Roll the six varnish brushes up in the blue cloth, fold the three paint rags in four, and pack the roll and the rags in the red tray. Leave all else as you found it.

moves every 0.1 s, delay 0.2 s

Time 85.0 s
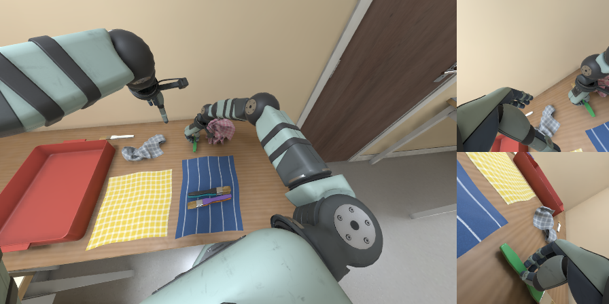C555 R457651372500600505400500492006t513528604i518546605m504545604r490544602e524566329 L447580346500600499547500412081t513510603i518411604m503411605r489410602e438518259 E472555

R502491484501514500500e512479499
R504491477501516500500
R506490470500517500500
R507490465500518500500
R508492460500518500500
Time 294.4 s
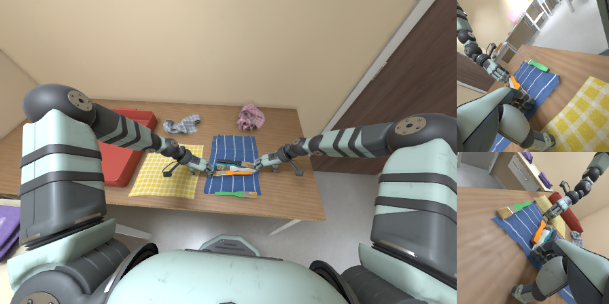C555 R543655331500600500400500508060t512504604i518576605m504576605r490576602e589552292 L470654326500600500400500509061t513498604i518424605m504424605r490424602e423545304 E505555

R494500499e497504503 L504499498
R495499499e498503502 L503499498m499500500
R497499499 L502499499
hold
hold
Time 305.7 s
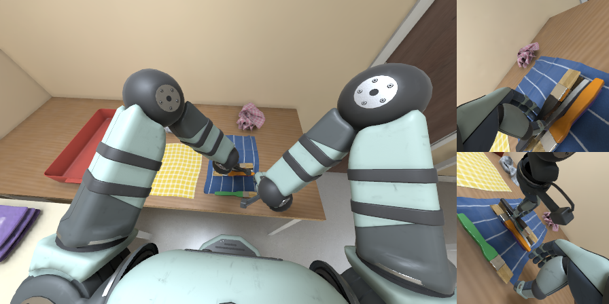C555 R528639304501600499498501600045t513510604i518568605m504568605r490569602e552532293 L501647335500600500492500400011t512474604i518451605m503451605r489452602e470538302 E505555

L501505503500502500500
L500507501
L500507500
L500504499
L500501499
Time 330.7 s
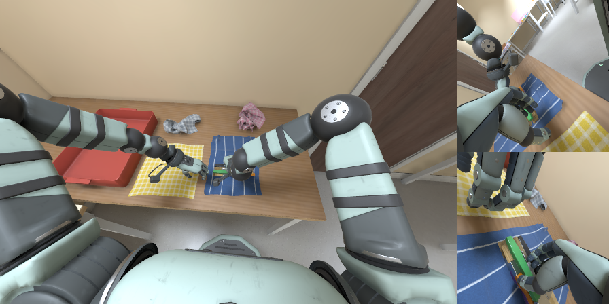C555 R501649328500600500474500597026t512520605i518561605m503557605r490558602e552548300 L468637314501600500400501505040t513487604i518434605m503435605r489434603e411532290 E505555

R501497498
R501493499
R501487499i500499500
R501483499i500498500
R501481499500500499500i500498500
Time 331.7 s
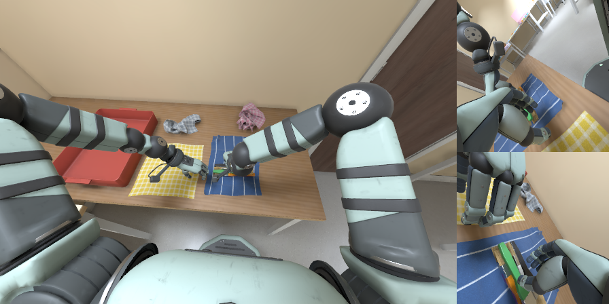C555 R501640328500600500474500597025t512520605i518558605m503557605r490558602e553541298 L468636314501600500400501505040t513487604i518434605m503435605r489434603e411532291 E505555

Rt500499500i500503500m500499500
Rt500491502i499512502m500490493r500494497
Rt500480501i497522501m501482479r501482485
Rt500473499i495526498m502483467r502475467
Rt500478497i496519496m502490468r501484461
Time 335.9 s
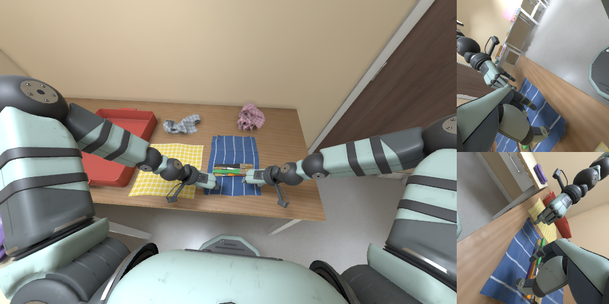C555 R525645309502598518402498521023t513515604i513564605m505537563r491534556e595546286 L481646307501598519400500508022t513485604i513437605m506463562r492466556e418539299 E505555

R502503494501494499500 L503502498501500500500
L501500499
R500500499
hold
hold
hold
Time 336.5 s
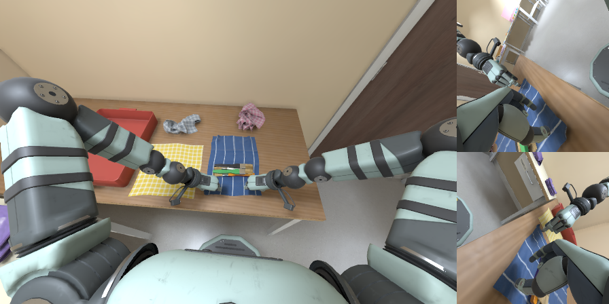C555 R526647306501598521400500507023t513515604i513564605m505537563r491534556e596547286 L483647306502598521400500508022t513485604i513437605m506463562r492466556e420540301 E505555

L499500499
hold
L499499499
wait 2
R500502499 L500503499
R500505499 L501505499
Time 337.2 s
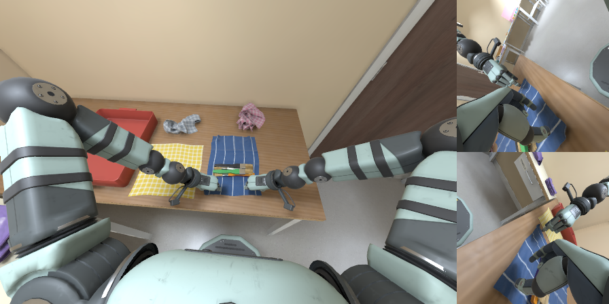C555 R526647306501598521400500508023t513515604i513564605m505537563r491534556e596547286 L483647306502598521400500508022t513485604i513437605m506463562r492466556e419540301 E505555

R499506499 L502506499m500501500
R499507499 L502507499
R499507499500501500500 L501508499
R500507499 L501508499
R500507499 L501507499
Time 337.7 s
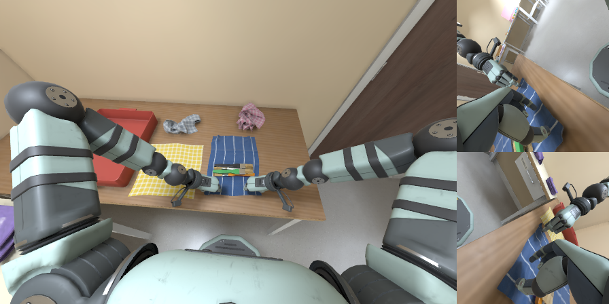C555 R526651306501598521400500508023t513515604i513564605m505537563r491534556e595549287 L483650306502598521400500508022t513485604i513437605m506464562r492466556e420543302 E505555

R500508499 L501507499
R499507499 L502507499
R499505499 L502506499
hold
hold
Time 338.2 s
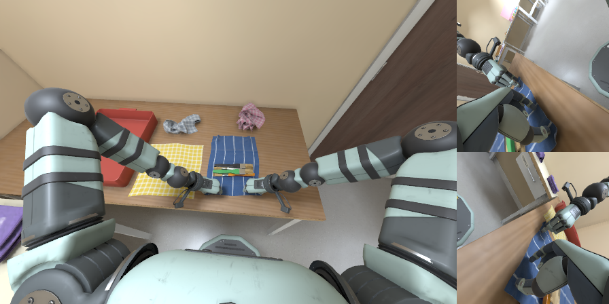C555 R525655306501598521400500508023t513515604i513564605m505537563r491534556e595553289 L484655306502598520400500508022t513485604i513437605m506464562r492466556e421547304 E505555

hold
R500500499 L499500499
R500502500 L499501499
R500502500 L500502500
R500502499 L500503500
R500503500 L500503500
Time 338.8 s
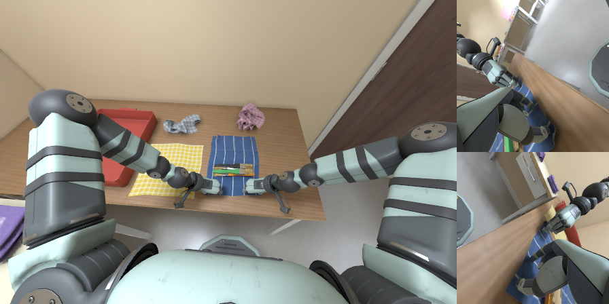C555 R525656306501598521400500508023t513515604i513564605m505537563r491534556e594554289 L484656306502598521400500508022t513485604i513437605m506464562r492466556e422548305 E505555

hold
R501502500
Rt500501500
R501502500500500500500t500501500
Li500499501
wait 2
Rt500501500
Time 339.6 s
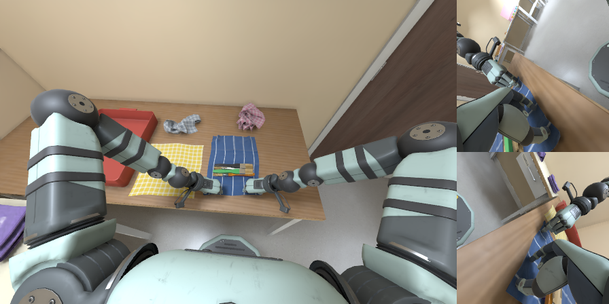C555 R525656307502598521400500508023t513515604i513564605m505537563r491534556e594554290 L485656307502598521400500508023t513486604i513437605m506464562r492466556e422549306 E505555

R500502500t500503500i500496500 Lt500496500i500503500
R499502500t500505500i500495500 L501503500t500495500i500506500
R498502500i500495500 L502503500
R498503500t501505500i500495500 L501502500t501495500i500506500
R498503500t501504500i500494500 L501503500t501495500i500506500
R498502500t501505500i500494500 L501503500i500507500
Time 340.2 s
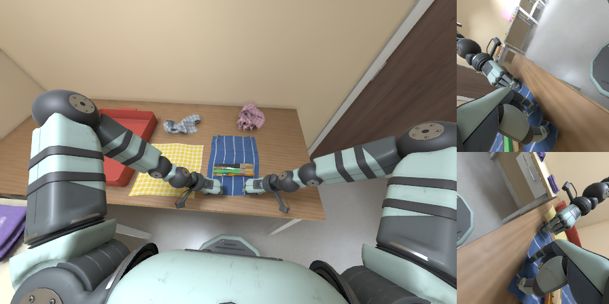C555 R525656307502598521400500508019t512517604i513561605m505537562r491534556e594554290 L485656306502598521400501508018t512483604i513441606m506464562r492466556e422549306 E505555

R498502499t501505500i500494500 L500503500t501495500i501507500
R498503499t501505500i501493500 L501503500t500495500i501508500
R498503499t501505500i501493500 L501503500t500495500i501508499
R498503499t501505500i501493500 L500503500t500496500i501509499
R498503499t500505500i501492499 L500503500t500495500i501509499
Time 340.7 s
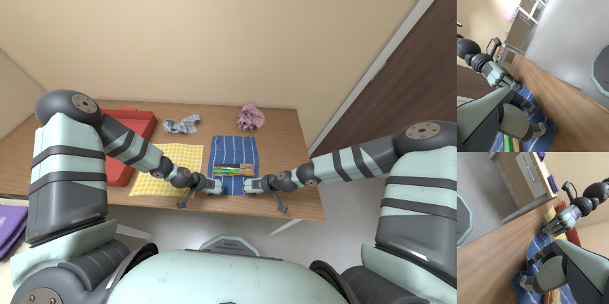C555 R523656307501598521400499508012t512521605i512555606m505537562r491534556e593554291 L487655306503598521400501508009t513477605i513448606m506464562r492466556e423549306 E505555

R499503499t500505500i501492499 L500503500t500495500
R499503499t500505500i501492499 L500503499t500495500i501509498
R499503499t500505500i501493499 L501502499t500494500i501507498
R499503499t500505500i501493498 L503502500t501494500
R499503499t500506500i501494498 L503502500t501492499
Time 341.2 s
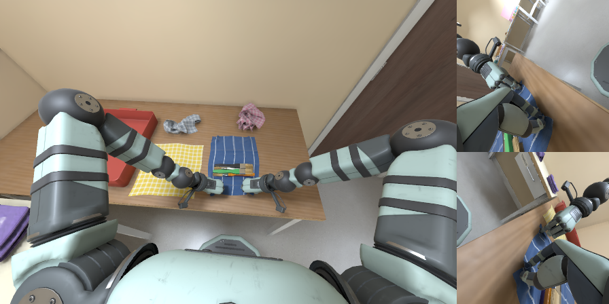C555 R522655307501598521400499509001t513529605i513547606m505537562r491534556e592554292 L488656306502598521400500508000t512472605i514458605m506464562r492466556e425549307 E505555

R498503500t501507500 L502502500t501490499
R499503500t501509499 Lt502490499
Rt502511498 Lt502489498
R500502499t502506498 Lt503482493i502513494m500500499r500500499
Rt503513496i501494498 Lt505470486i505525486m500500497r500500497
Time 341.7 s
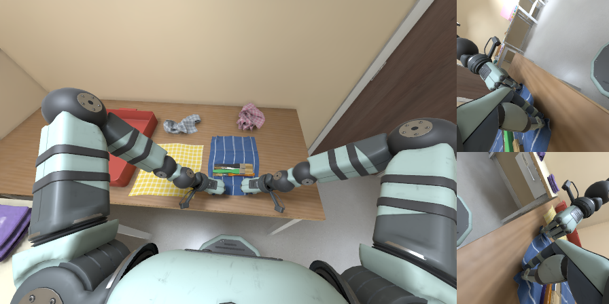C555 R521655307502598521400500508000t511530606i514542605m505537562r491534556e590554292 L489656306501598521400500508000t510470606i514459605m506464562r492466556e426549307 E505555

Rt504526490i503481491m500500498r500500498 Lt507461477i507534476
Rt506537481i506471482m500500497 L500502499m500500497
Rt507538478i507468478r500500497 Lt509464479i507532477m500500497r500500498
Rm500500497 Lt508483492i502509494m500500498r500500498
Rt511532481i506472480r500500498 Lt506494499i499497503m500500498r500500498
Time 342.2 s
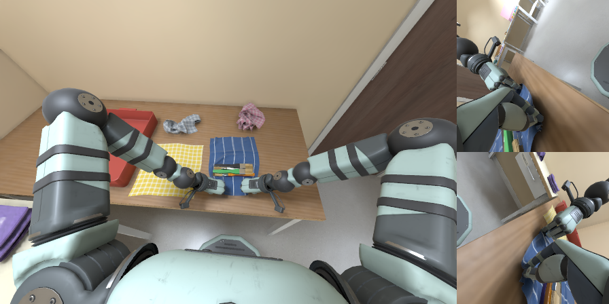C555 R521655307502598521400500508000t509536605i515542605m505537561r491534554e590554292 L489656306502598521400500508000t507453600i517475597m505463559r492466553e426549307 E505555

Rt507513493i500500501m500500498r500500498 Lt506497500i499496503m500500498r500500498
R500498499t505504499i497511508m500500498r500500498 L500499499m500500498r500500498
R500496500499500500500t506502501i498511508m500500498r500500498 L500497500499500500500t506494498m500500498r500500498
R500495500498500500500t506505500i499506504m500500498r500500498 L499495500r500499498
R500493500497500500500r500501498 L500493500498500500500
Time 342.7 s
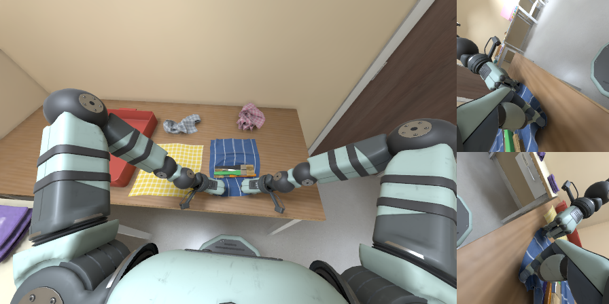C555 R521656306502598521400500508000t508550599i517522595m505541558r491534551e591554292 L489656306502598521400500508000t508453600i517476597m505460558r492466550e426549307 E505555

R500491501497500500500t506507498i502499500m500499499r500501498 L500491500497500500500t507491496i500502498r500499499
R500490502495499500500t507509497r500501498 L500490502495500500500t508487494i501505496r500499499
R500490503494499501500t508511495i501497498 L500489504494500501500t508485492i502507495
R500489506494500501500t509516493i502493496r500501499 L501489506494500501500t509482490i502508494r500499499
R501488507494500500500t510519490i502491493 L501489506494500500500t505512505i496480510m500503501r500500503
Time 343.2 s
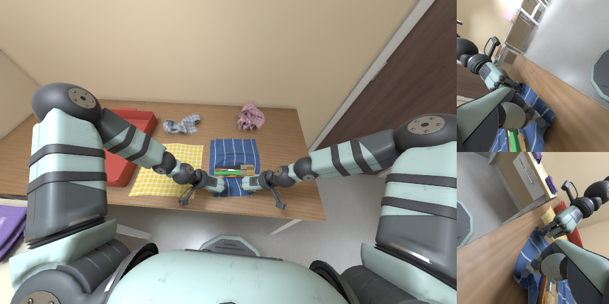C555 R521652307501599514400500508000t506547602i517527599m505543558r491535548e590550291 L489652306502599515400500508000t507452600i518477596m505459558r492465548e426545305 E505555

R501488507494500500500t510521489i502490492 L501489506494500500500t505513505m500504502r500501505
R500491505495500500500t507492503i497518508 L500490505495500501500i497482508m500504502r500502506
Rt506488504m500496501r500499503 Lt505509502i499487505m500503502r500501504
Rm500495502r500498505 L500499500500500500500r500500503
Rt507507495i501499500m500496502r500499505 Lt504502501i500495503m500501499r500499500
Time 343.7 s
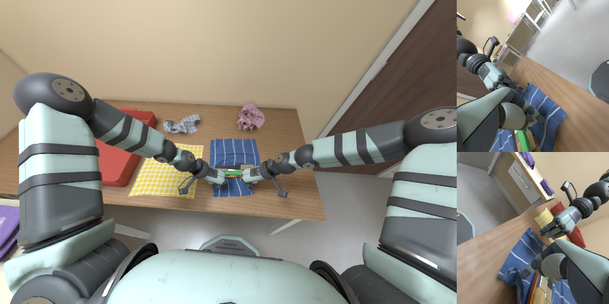C555 R522646310501600503400500508000t506548601i518524596m505543558r491536547e589546289 L489646309500600504400500508000t507457602i516467602m505462560r492466552e427539303 E505555

Rt506506497i501496499m500500498r500501499 Lm500500498r500500498
Rt505497501i500505502m500500498r500500498 Li501496502m500500498
Rt504491504i499510504r500500498 Lm500500498r500500498
R500499499m501497500r500499502
Ri499507502m500498502r500499504
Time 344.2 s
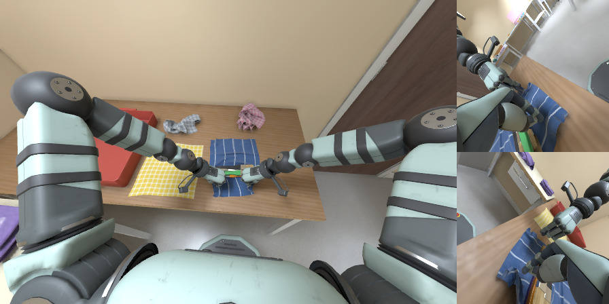C555 R521646311501600503400500508000t508544601i517534602m505539558r491535550e589546290 L489646310500600504400500508000t507458602i516465602m505463559r492466552e427539303 E505555

Rm500498503r500499504 Lm500500499
Rt504500500i501501500r500500503
Rt504501500m501500500r500501500 Li501496502
R502499499t503499500i501502501m500500499 L499500497t502503500i501495502
R505499499499500501500t503494501i501507502m500500501r500500501 L498500495499500500500t502508501i501491503m500500502r500500502
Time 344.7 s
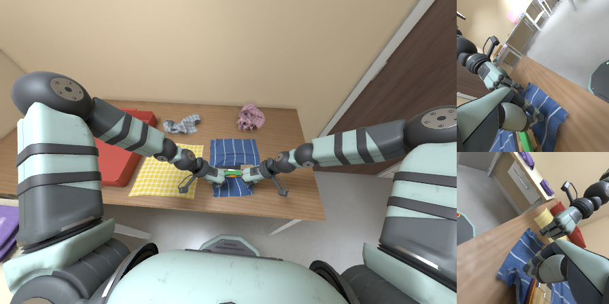C555 R521646310501600503400500508000t507540603i516538603m505536561r491534554e589545289 L489646310500600504400500508000t508458602i517465603m505463558r492466551e427539303 E505555

R506499499t503489502i500511503r500499502 L498501494498500500500t502512501i500488503m500499503r500501504
R507499499499501500500t503489502i500512502m500500502 L499502494498500500500t502512502i500487503m500500504
R507500499499501500500r500500501 L499503494498500500500
R506500498499500500500i499504500 L498504494t501503501m500501502
R504501499i499501500 L498505494t501501501i499495500
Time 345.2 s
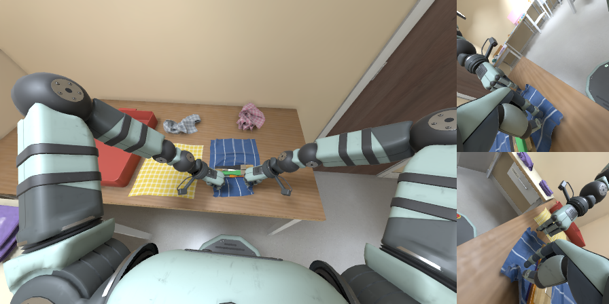C555 R524646310500600501400500509000t510531604i517548605m505536562r491534555e591545288 L488647307500600501400500508000t509469603i517456606m505463561r492466555e426540303 E505555

R504502499t501500500 L499505494i499496500
R503503498i499499500 L499505495t502500501i499496500
R503504498 L500506496i499496499
R502504498i499500500 L500506496t501499500
R501504499t501501500i498499500 L500505497i499498499
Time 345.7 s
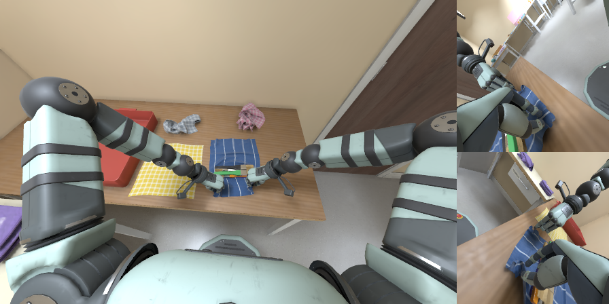C555 R526647310500600501400500508001t511529604i516549605m505536562r491534555e593546288 L488650305500600500400500508000t511471604i516454606m505464562r492467555e426542304 E505555

R500503499 L499503497t501499500i498499500
hold
L500500499
hold
hold
R500502499 L500500499
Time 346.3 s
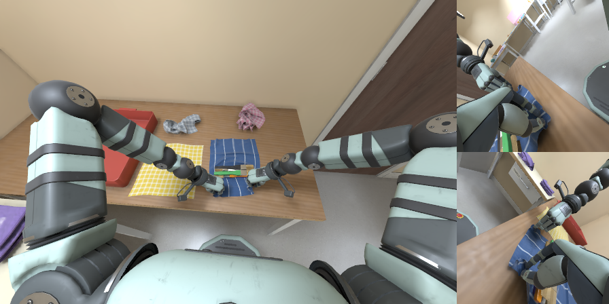C555 R527649310500600501400500509000t512530604i513548606m505536562r491534555e593547288 L488652304500600500400500508000t512470604i514451606m505464562r492467555e426544305 E505555

R500504499 L499501499
R501506499499500500500 L500503500499500500500
R501507499 L500503500
R500507499 L500503499
R500507499 L500503499
R500507498 L500503499
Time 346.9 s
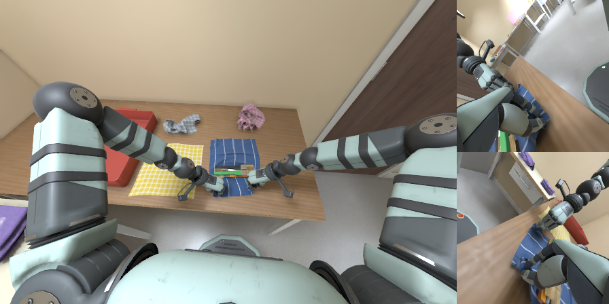C555 R527651310500600500400500508000t512530604i513548606m505536562r491534555e592549289 L488653304500600499400500508000t512470604i514451606m505464562r492467555e427545305 E505555

R501506498 L500502499500501501500
R501504499 L500501499
hold
hold
hold
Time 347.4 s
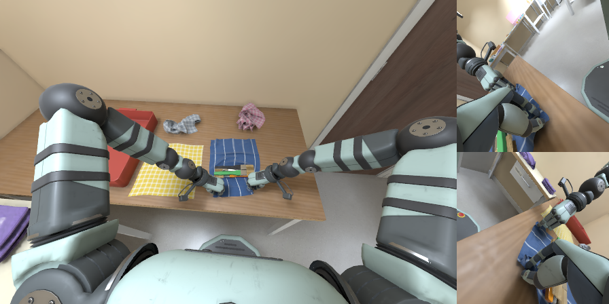C555 R528655309500600500400500508000t512530604i513548606m505536562r491534555e592552290 L488655304499600499400499509000t512470604i514451606m505464562r492467555e427546306 E505555

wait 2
L500500499
R500501499 L500501499
hold
R500501500 L499501499
L499501499
R500501499i500501500 L500501500
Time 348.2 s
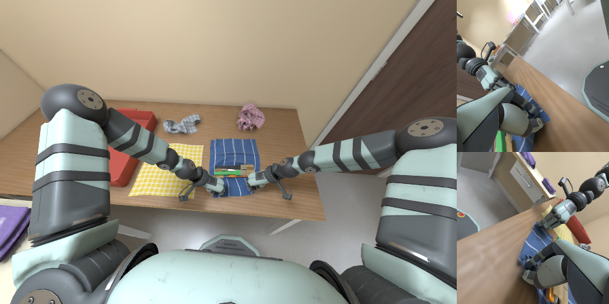C555 R528655310500600500400500508000t512530604i513548605m505536562r491534555e592552290 L488655304499600499400499509000t512470604i514451606m505464562r492467555e428547306 E505555

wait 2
L499501499
R501501498 L498501499
R502501497i499502500 L496501500
R504501496 L494501500i499499499
R505501495 L493501500
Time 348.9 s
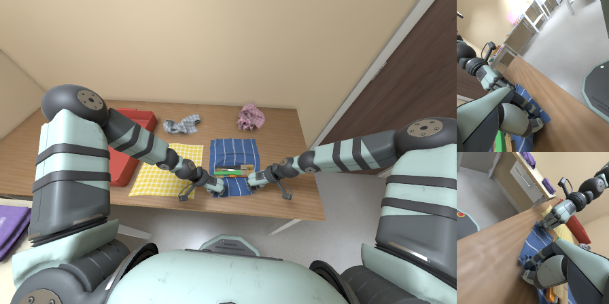C555 R528655310500600500400500508000t512530604i514548605m505536562r491534555e592552290 L487656304500600499400500509000t512470604i514451606m505464562r492467555e427547307 E505555

R505500495 L493501499500499500500
R506501495 L493500499i499498500
R506501495 L492500499t501496499i501503499m500500499
R506501495i500499500 L492501500t501491497i501509497m500500497r500500498
R506501495i500498500 L493501500501500500500t501488495i502513495
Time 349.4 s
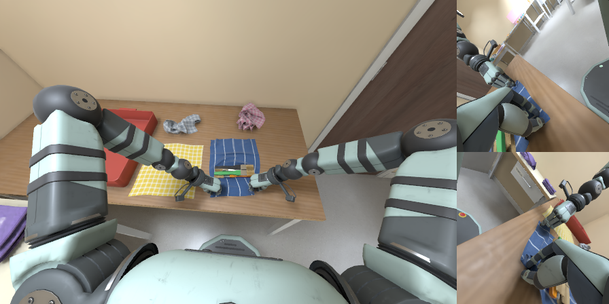C555 R530655308499600500400499508001t512530604i513551605m505536562r491534555e594552289 L484656304500600499400500508000t513469604i513450605m505464563r492467555e425547306 E505555

R506500495500499499500 L493500500m500500497r500500497
R506500494i500497500 L493500500t501493497i501508497m500500497
R505500495 L493500500r500500498
R505501495 L493500500m500500497r500500498
R505501496 L494501499r500500498
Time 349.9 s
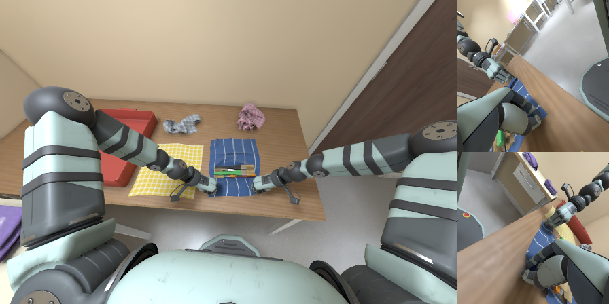C555 R533655305500600500400500508000t512530604i513549606m505536562r491534555e596551287 L480656305500600500400500508000t513464602i514456603m505463558r492466552e422547304 E505555

R505500496 L495501499m500500497r500500498
R504501496 L494501499500500500500r500500498
R502501497 Lm500500498r500499498
Lm500499498
L499501500r500499499
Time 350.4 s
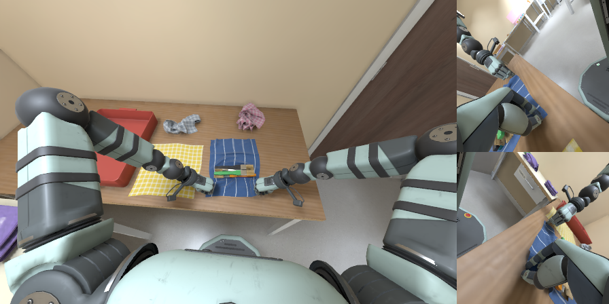C555 R535656304500600500400500508000t512530604i513548606m505536562r491534555e598551286 L477656305500600500400500508000t513464602i514456603m505463554r492466549e419546303 E505555

Lr500499499
Ri500501499
R501499499t500497500i499504499 L499500499t501495498i501505498m500500501r500500501
R501497499 L499498499t500501500i500499500m500501504r500501504
R501494499 L500495499t500508502i499494502m500501508r500500506
R500492499500501500500 L500492499t500509502i499493502m500501505r500500506
R500490499 L500490499r500501504
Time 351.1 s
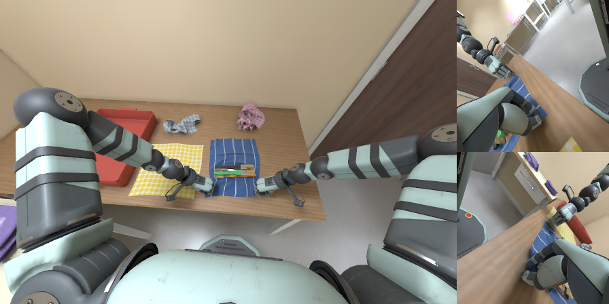C555 R536655304500600500400500508003t512528604i513551605m505536562r491534555e598551285 L477656305500600500400500508000t513464602i514455604m505463554r492465549e419546303 E505555

R499488499 L501489499m500500502
R497487499 L503488499
R494486499 L504487498m500500502
R493486499 L505487497m500500502
R492486499 L506488497
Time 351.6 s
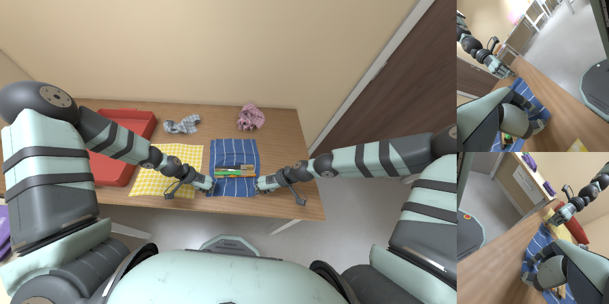C555 R535650304500600500400500509004t512527604i513552605m505536562r491534555e599546283 L477651305500600500400500508004t513473604i513449605m505464561r492466555e419542301 E505555

R495490499 L504492498
R498496499
hold
hold
hold
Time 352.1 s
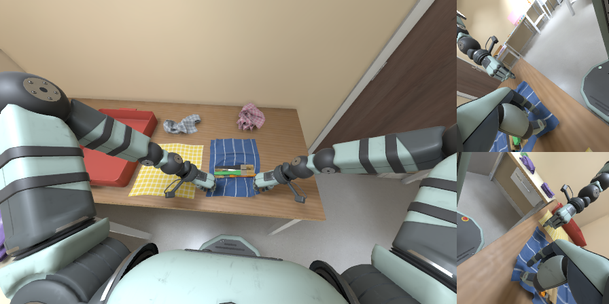C555 R532644304500600500400500508004t512527604i513552605m505536562r491534555e597542282 L479646304500600500400500508005t513473604i513448605m505464563r492466555e420537299 E505555

Rt500498501i500503502m500500502
Rt500488502i501513503m499501512
Rt500475502i503525502m498515532
Rt501468499i505530498m498542539
Rt501473497i505524496m501550528
Ri505513497m502536510
